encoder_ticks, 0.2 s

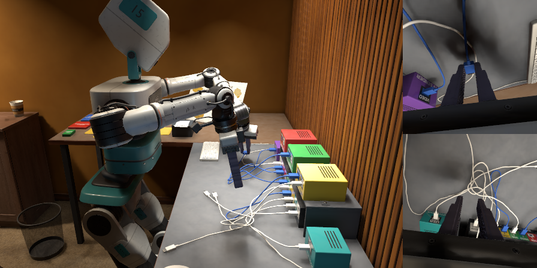R joints 124 67 -111 108 98 -85 35, 467 -339 188, 21 2 -98, -8 100 0, 30. L joints 101 23 -115 91 81 -93 143, 509 223 53, 12 49 -87, -97 25 0, 20. Torso joints 311. Base. Camera 453 -1187 634, -10 94 -33, 99 10 -2
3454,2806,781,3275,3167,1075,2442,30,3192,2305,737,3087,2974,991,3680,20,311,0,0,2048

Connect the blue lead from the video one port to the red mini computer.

3454,2806,781,3275,3168,1075,2442,30,3241,2307,750,3136,2951,1005,3564,0,311,0,0,2048
